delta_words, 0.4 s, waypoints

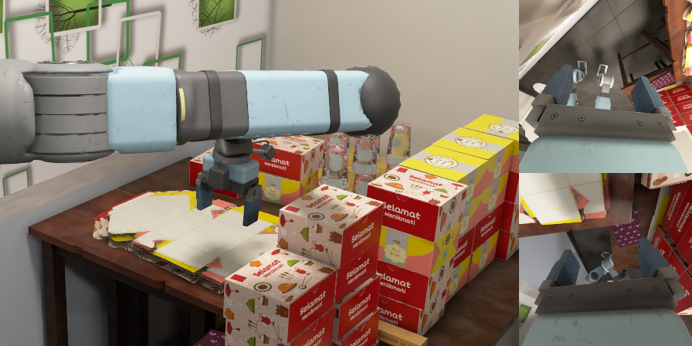R -29 689 1475, -4 100 -1, 84 2 -54, 94. L -525 561 1517, 0 100 0, 98 0 18, 94. Camera 873, 2 38 92, 100 -5 0

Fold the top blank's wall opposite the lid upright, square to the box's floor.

R right 11 up 22 away 35 tipaway 1 cw 2 tipright 2 L right 0
